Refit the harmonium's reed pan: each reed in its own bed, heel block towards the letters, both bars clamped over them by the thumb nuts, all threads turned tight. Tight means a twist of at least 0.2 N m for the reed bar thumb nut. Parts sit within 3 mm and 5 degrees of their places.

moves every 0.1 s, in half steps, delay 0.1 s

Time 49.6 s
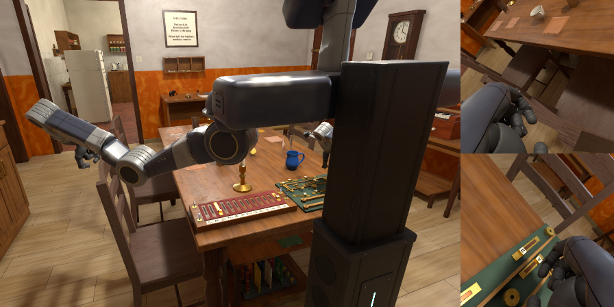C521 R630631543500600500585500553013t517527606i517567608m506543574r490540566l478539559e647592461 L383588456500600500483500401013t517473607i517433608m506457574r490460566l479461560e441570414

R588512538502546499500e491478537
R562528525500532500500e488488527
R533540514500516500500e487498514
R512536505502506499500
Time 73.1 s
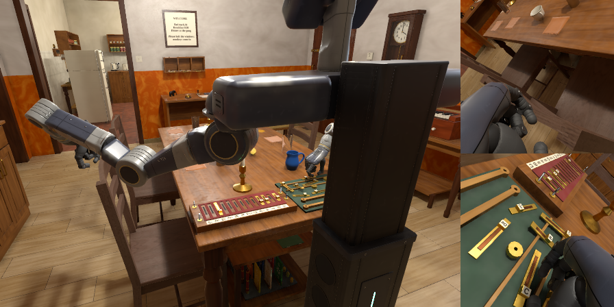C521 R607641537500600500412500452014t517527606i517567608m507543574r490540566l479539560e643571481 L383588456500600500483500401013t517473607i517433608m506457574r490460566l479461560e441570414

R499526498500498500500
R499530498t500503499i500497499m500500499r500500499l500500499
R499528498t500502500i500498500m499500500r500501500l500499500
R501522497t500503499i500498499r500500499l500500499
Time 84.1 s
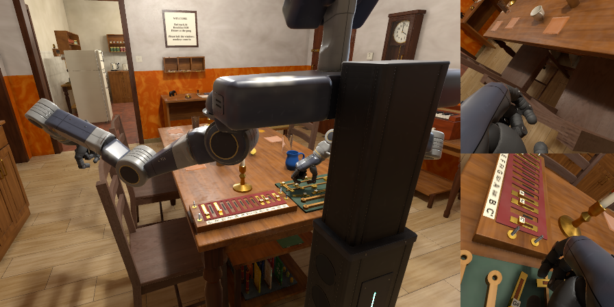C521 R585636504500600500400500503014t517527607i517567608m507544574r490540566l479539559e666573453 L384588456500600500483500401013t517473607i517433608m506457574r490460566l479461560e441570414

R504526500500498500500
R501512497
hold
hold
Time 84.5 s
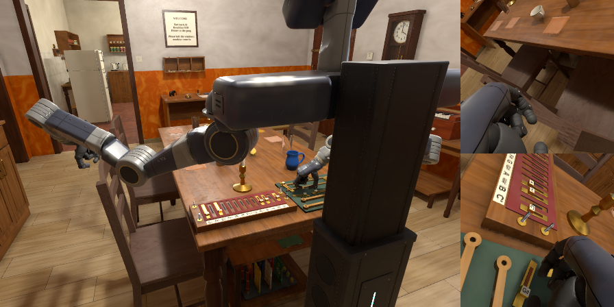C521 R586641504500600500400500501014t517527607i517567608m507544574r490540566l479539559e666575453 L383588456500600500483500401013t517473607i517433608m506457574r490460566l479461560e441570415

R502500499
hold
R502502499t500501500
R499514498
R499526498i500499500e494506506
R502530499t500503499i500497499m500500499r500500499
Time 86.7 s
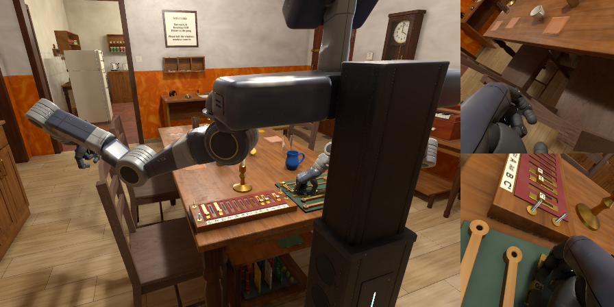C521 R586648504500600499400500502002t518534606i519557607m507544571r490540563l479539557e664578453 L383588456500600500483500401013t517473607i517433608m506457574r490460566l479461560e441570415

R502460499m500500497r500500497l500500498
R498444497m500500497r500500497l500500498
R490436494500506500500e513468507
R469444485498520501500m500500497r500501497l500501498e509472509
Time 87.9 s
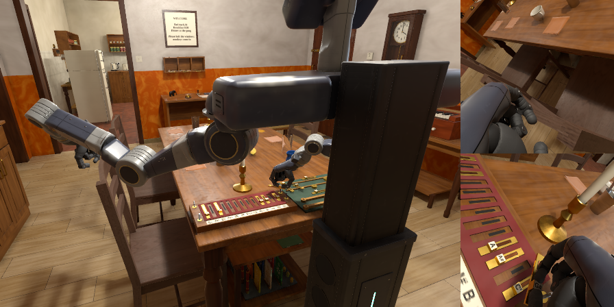C521 R550631489493599492429501571002t518534606i520557608m507545563r490542556l478542551e642600453 L383588456500600500483500401013t517473607i517433608m506457574r490460566l479461560e441570415

R407508460496562509500
R429518466494550510500
R460532477493532513500
R484536488494516515500
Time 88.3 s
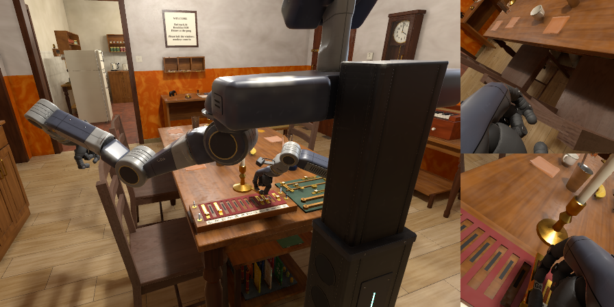C521 R531634481482598492465501594002t518534606i520557608m507545563r490542556l478542551e622612444 L383588456501600500483500401013t517473607i517433608m506457574r490460566l479461560e441570415

R498528497495506512500
R502518499
R502508499499500503500
hold
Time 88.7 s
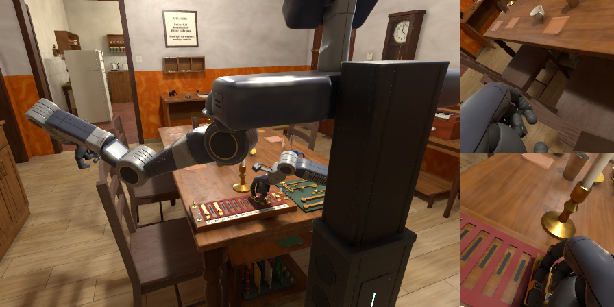C521 R529639480475596490469502595002t518534606i520557608m507545563r490542556l478542551e624613441 L383588456500600500483500401013t517473607i517433608m506457574r490460566l479461560e441570415

hold
hold
R505500497501508497500
R505502497500516496500
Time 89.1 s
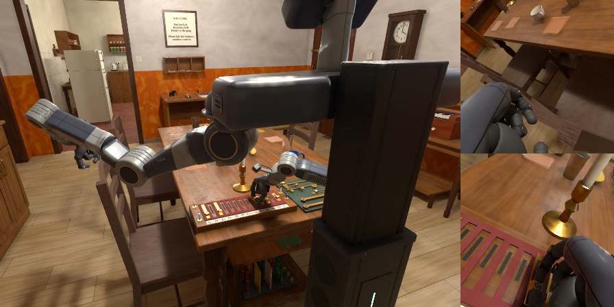C521 R529639480475596490470502595002t518534606i520557608m507545563r490542556l478542551e623613440 L383588456500600500483500401013t517473607i517433608m506457574r490460566l479461560e441570415

R503502498500512496500t502508497r500501500
R503504498
R503506498
R504506500
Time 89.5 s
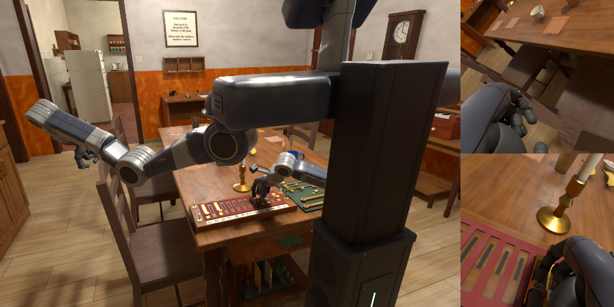C521 R530640480477597492477503597002t518534606i520557608m507545563r490543556l478542551e621614439 L383588456501600500483500401013t517473607i517433608m506457574r490460566l479461560e441570415

R503506501
R502508499
R502506499503500501500
R503504501505500502500
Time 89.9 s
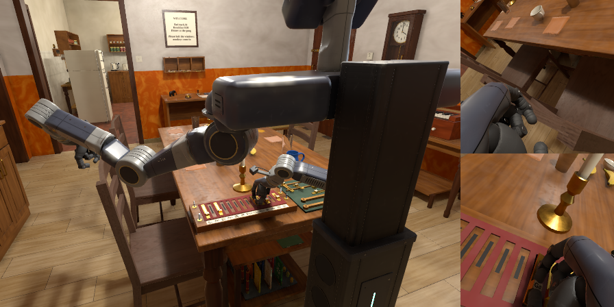C521 R530642480477597492477502597002t518534606i520557608m507545563r490543556l478542551e622614439 L383588456501600500483500401013t517473607i517433608m506457574r490460566l479461560e441570415

R503502501506500503500
R505502502508500502500
R506500499508500498500
R504498500507500492500
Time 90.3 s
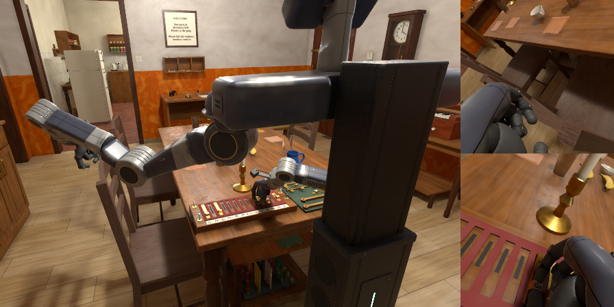C521 R530643481476597497477497597002t518534606i520556608m507545563r490543556l478542551e624613440 L383588456501600500483500401013t517473607i517433608m506457574r490460566l479461560e441570415

R499498498506500483500
R499500498509500475500
R499504494509500472500
R499506494510500474500
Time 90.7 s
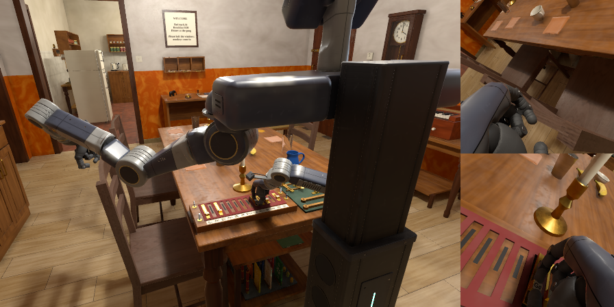C521 R530643481491599503476495597002t519534607i520556607m507545563r490543556l478542551e615616436 L383588456500600500483500401013t517473607i517433608m506457574r490460566l479461560e441570415

R500504496507500484500
hold
hold
R502500499
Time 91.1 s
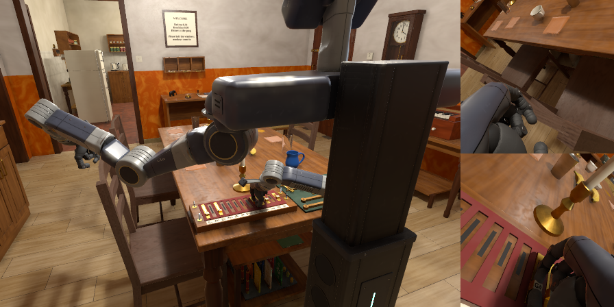C521 R530643481500600507475493597002t518534606i520557608m507545563r490543556l478542551e612615440 L383588456500600500483500401013t517473607i517433608m506457574r490460566l479461560e441570415

hold
hold
Rt501506498i500493496 L502488499
R502500499500500500500t501502499i500497498 L502476499
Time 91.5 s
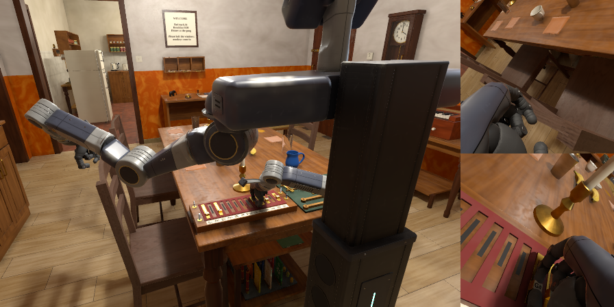C521 R530643481500600507475493597002t518534606i520557608m507545563r490543556l478542551e612615440 L383588456501600500483500401013t517473607i517433608m506457574r490460566l479461560e440570415

R502498499t500499500i500501500 L503460498
Rt500497501i500502500 L503448498
R502496499t500496500i500504500 L503442498
R503492498t500495502i500504500 L503444498
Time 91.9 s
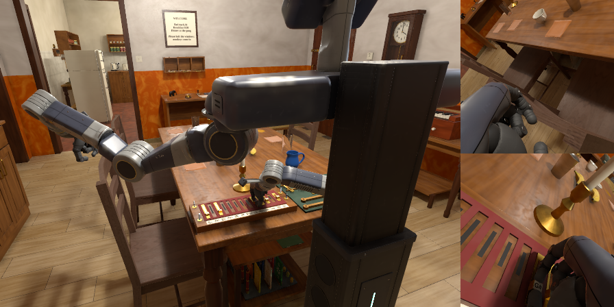C521 R530643481500600507475493597004t518532607i519558608m507545563r490543556l478542551e612615440 L383578456500600500483500401013t517473607i517433608m506457574r490460566l479461560e438563415

R503480498t500494500i499508500m500499505r500499502l500498504 L502456499
R505466502498500501500t500497500m500498507r500498506l500499503 L503472498
R516452507496500500500i498505500m499499509r500499504l501498506 L503486498
R530446517493498499500r500499503
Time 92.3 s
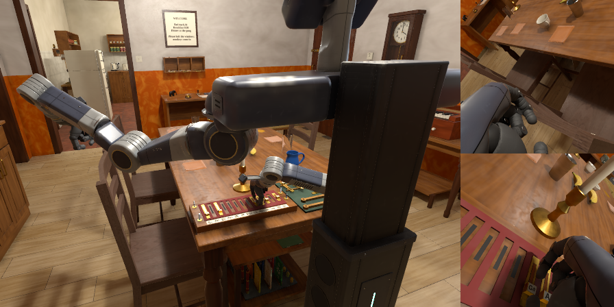C521 R530639481500600507475493597013t518526607i519565608m507544567r490542558l478541553e611615442 L383571456501600500483500401013t517473607i517433608m506457574r490460566l479461560e437559415

R560452533493496499500m500501504r500500502l500500503
R587462550496494500500l500500502 L504498500
R603470557498494501500r500500502l500500502e518514421
R610472562500494500500t499500500m500500501r500500502e502510426
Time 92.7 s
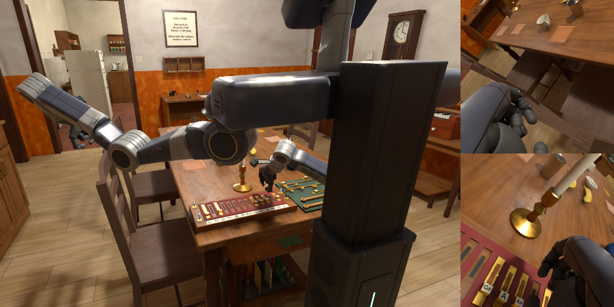C521 R545628490500600502472498596014t518527607i517567608m507544573r490541562l478540558e616616434 L383570456501600500483500401013t517473607i517433608m506457574r490460566l479461560e437559416

R612474566502492499500r500500502e505502460
R612476566502492499500r500500502l501500501
R614476565499494498500
R614476565499494498500
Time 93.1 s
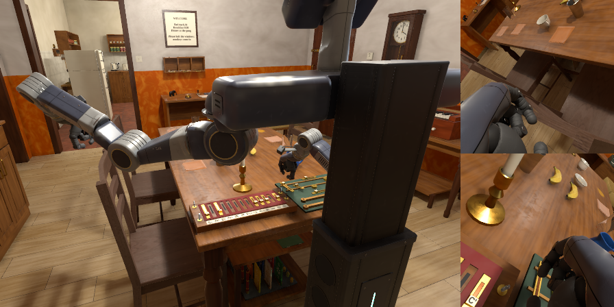C521 R570622505500600502467498594014t517527607i517567608m506544574r490541565l479540559e620615431 L383570456501600500483500401013t517473607i517433608m506457574r490460566l479461560e437559415

R614476565500492500500r500499501e567476543
R613474563500492500500e572470542
R611474564500494500500e567464543
R611474564498494501500e564460540
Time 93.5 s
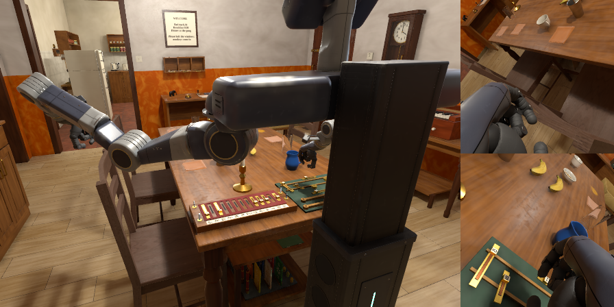C521 R595616520500600501461499592014t517527607i517567608m506544574r490540566l479540559e635609440 L383570456501600500483500401013t517473607i517433608m506457574r490460566l479461560e437559415

R611474564498494501500e559456540
R610476562500494500500e554454539
R607476560500494500500e548452537
R597478556500494500500e541452537
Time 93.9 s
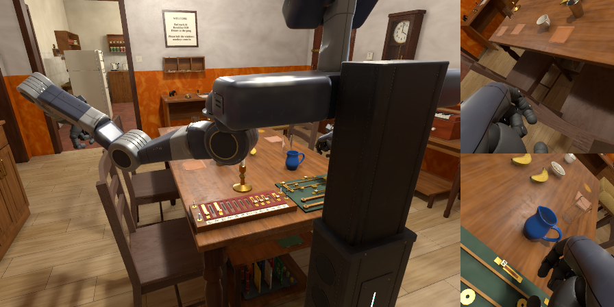C521 R619611534500600500457500590014t517527607i517567608m506544574r490540566l479540559e648599449 L383570456501600500483500401013t517473607i517433608m506457574r490460566l479461560e437559415

R573482541502494499500e527462528
R547488527e515476519
R522494511
hold
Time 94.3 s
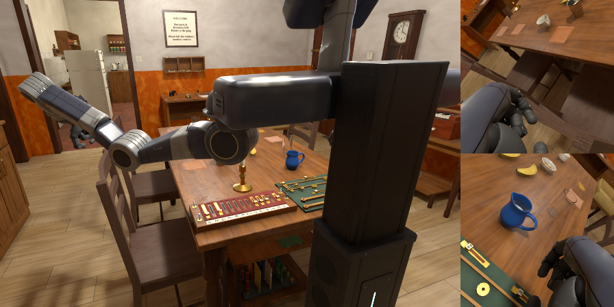C521 R634608543500600500454500589014t517527607i517567608m506544574r490540566l479540559e652593453 L384570456500600500483500401013t517473607i517433608m506457574r490460566l479461560e437559415

L501498497
hold
R502500499
hold
hold
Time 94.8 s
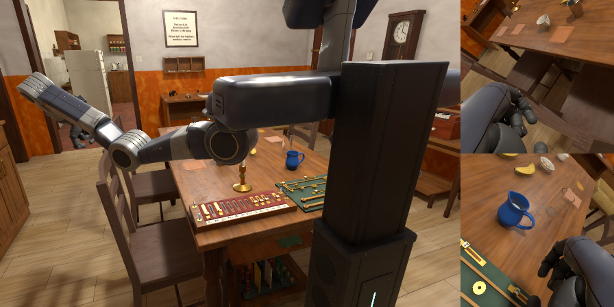C521 R634608543500600500454500589014t517527607i517567608m506544574r490540566l479540559e652593453 L384570456500600500483500401013t517473607i517433608m506457574r490460566l479461560e437559415

L499500498
hold
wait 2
L503498501501500502500
L508500510499504503500
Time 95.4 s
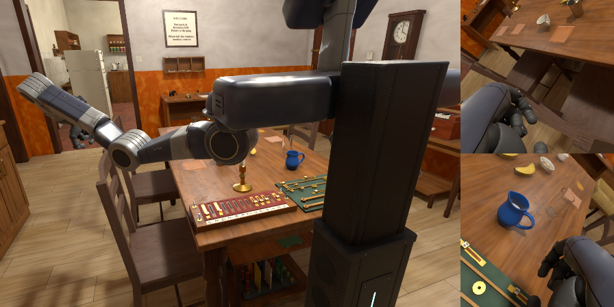C521 R634608543500600500454500589014t517527607i517567608m506544574r490540566l479540559e652593453 L383570456500600500483500401013t517473607i517433608m506457574r490460566l479461560e437559415

L516502528498508505500
L527504549500514509500
L539506570501520513500
L554508589501524518500e525522536
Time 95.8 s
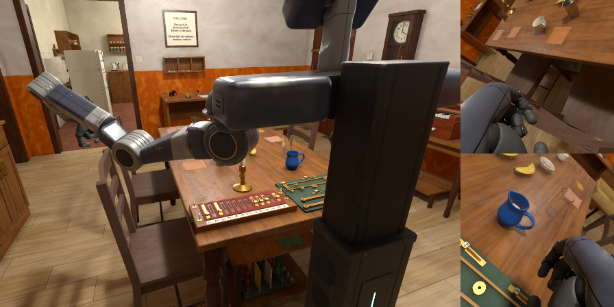C521 R634608543501600500454500589014t517527607i517567608m506544574r490540566l479540559e652593453 L386571463496600500477499403013t517473607i517433608m506457574r490460566l479461560e439560419

L575510607502530520500e531528540
L597512620503538521500e540528551
L621514632505546525500e549530555
L651514636507552526500e558534555
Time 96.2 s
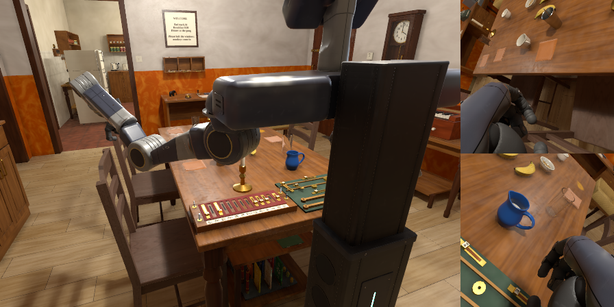C521 R634608543501600500454500589014t517527607i517567608m506544574r490540566l479540559e652593453 L405574491479598504451493413013t517473607i517433608m506457574r490460566l479461560e449567432

L684516633510558526500e567536554
L718520624512564525500e574538550
L747524607513568520500e578534546
L776528589513564511500e583528543
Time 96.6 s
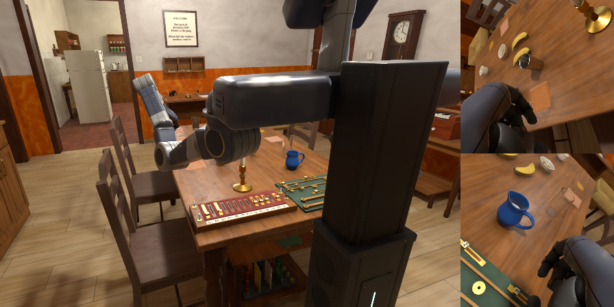C521 R634608543501600500454500589014t517527607i517567608m506544574r490540566l479540559e652593453 L449578521466591524419485443013t517473607i517433608m506457574r490460566l479461560e465575443

L796534566507550501500e581514542
L791542542498532488500e574500539
L768548518488514479500e567486538
L744552494482502476500e565482535
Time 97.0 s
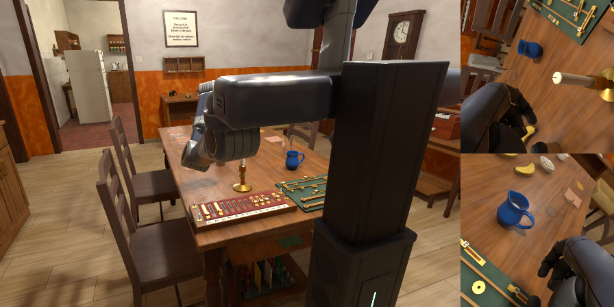C521 R634608543500600500454500589014t517527607i517567608m506544574r490540566l479540559e652593453 L514587535478591535405487473013t517473607i517433608m506457574r490460566l479461560e482576452

L721554473478496478500e564482528
L699554458478494480500e562480525
L676552450479492482500e559480520
L653548447481490486500e556482515
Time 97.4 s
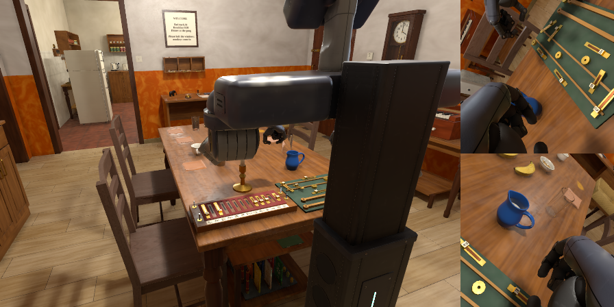C521 R634608543500600500454500589014t517527607i517567608m506544574r490540566l479540559e652593453 L563600528491598519404496472013t517473607i517433608m506457574r490460566l479461560e496571458

L628544447483488489500e554484511
L605538451485488490500e547488506
L583530456488490491500e540486505
L563524465489490492500e531488503
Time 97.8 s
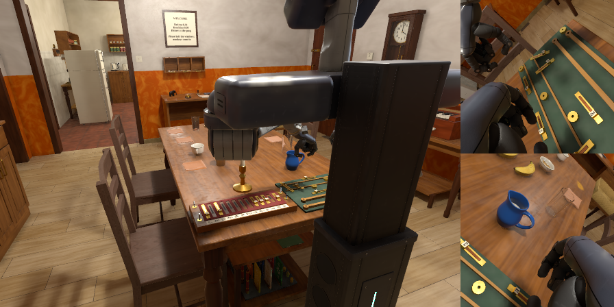C521 R634608543500600500454500589014t517527607i517567608m506544574r490540566l479540559e652593453 L589609517496600507406499467013t517473607i517433608m506457574r490460566l479461560e505569459

L545518475493492495500e526492502
L529512482495494496500e517496502
L513504490
hold
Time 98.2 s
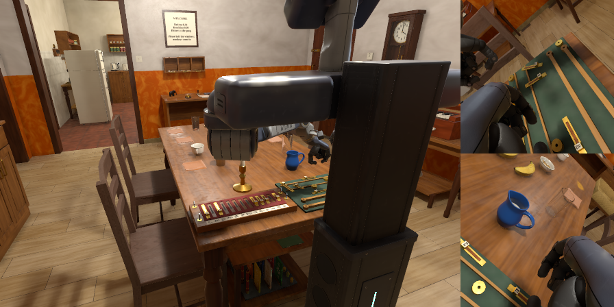C521 R634608543500600500454500589014t517527607i517567608m506544574r490540566l479540559e652593453 L601614510500600500408500461013t517473607i517433608m506457574r490460566l479461560e511567460

hold
L496498497
hold
L498502497
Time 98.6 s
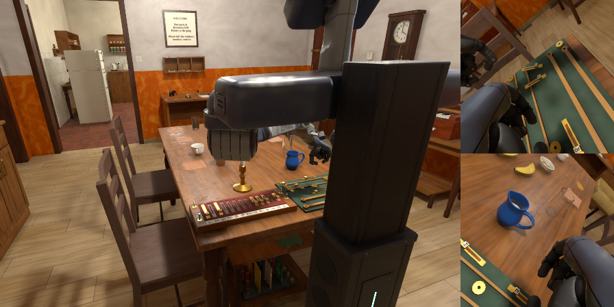C521 R634608543500600500454500589014t517527607i517567608m506544574r490540566l479540559e652593453 L601614510500600500408500461013t517473607i517433608m506457574r490460566l479461560e511567460

L498512497
L498528497
L498546497
L498558497
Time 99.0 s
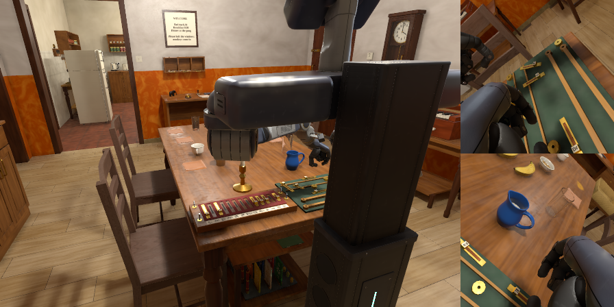C521 R634608543500600500454500589014t517527607i517567608m506544574r490540566l479540559e652593453 L601618510500600500408500461013t517473607i517433608m506457574r490460566l479461560e511570459

L498564497500500500500
L496564497
L496562497
L498554497e513514490
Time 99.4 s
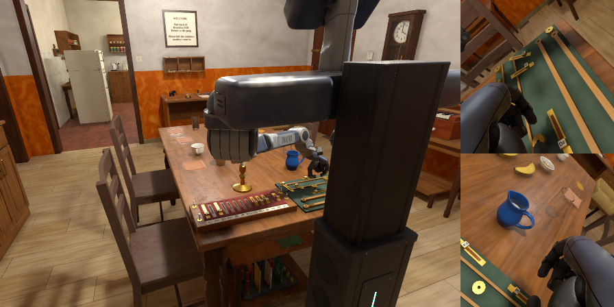C521 R634608543500600500454500589014t517527607i517567608m506544574r490540566l479540559e652593453 L601631510500600500408500461013t517473607i517433608m506457574r490460566l479461560e513575457

L499540498
L499522498
L498508497
hold
